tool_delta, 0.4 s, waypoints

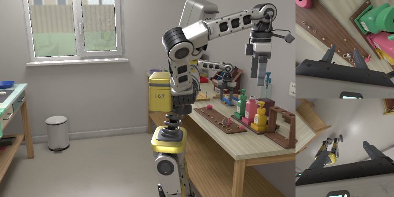R 368 204 920, 0 100 0, -18 0 -98, 110. L 515 533 1772, 0 100 0, 72 0 -69, 56. Base. Camera 1534, 0 28 96, 100 1 0

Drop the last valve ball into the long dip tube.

R500500500 L511365561499500450500 B500500500
